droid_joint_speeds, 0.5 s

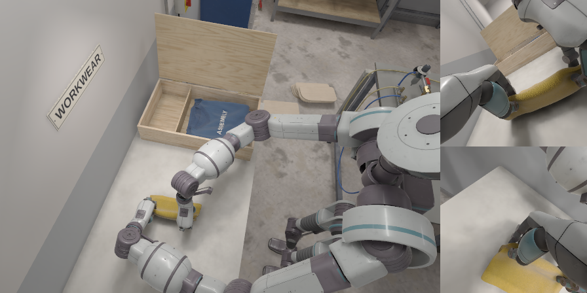R joints 72 11 -75 80 73 -76 -31, 627 168 930, 1 -28 -96, -9 96 -28, 6, tips 22 46 152, 31 72 154, 6 73 154. L joints 60 32 -45 58 107 -70 -77, 801 190 929, 5 -34 -94, -18 92 -34, 4, tips 22 -48 152, 29 -73 155, 6 -71 154. Torso joints 560. Base. Camera 459 533 2146, 10 -54 -84, -96 -28 6

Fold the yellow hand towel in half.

[-0.02, -0.16, -0.08, -0.16, -0.11, 0.02, 0.04, 1.00, 0.000, 0.000, 0.000, 0.000, 0.000, 0.000, 0.000, 0.000, 0.000, -0.06, 0.02, 0.04, -0.16, 0.14, -0.03, -0.23, 1.00, 0.000, 0.000, 0.000, 0.000, 0.000, 0.000, 0.000, 0.000, 0.000, 0.000, 0.000, 0.000, 0.000]
